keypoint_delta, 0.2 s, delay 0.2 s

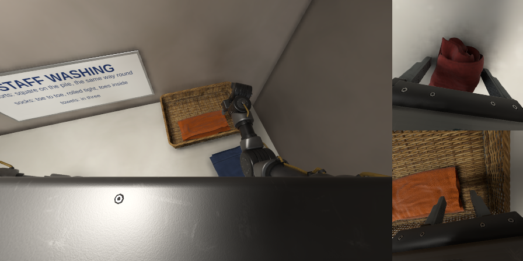R 183 708 483, -6 98 19, 96 0 29, 52. L -354 799 31, 0 100 0, -1 0 100, 108. Base. Head 0 63. Camera 818, 0 89 45, 100 0 0

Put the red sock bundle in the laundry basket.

L500499500500501492500501508 B500500500 E499500
